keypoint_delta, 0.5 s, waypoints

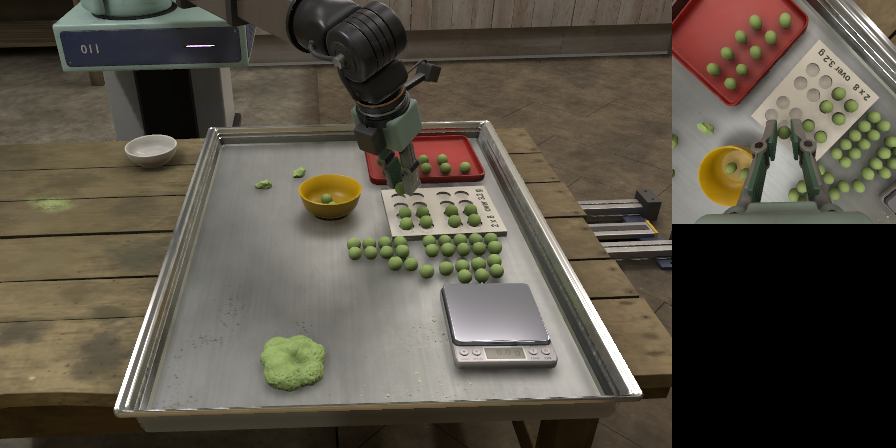R 87 438 815, 24 93 27, 74 0 -67, 17. Camera 494, -1 53 85, 100 2 0

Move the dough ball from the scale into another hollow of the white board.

R501512500502499498496499505
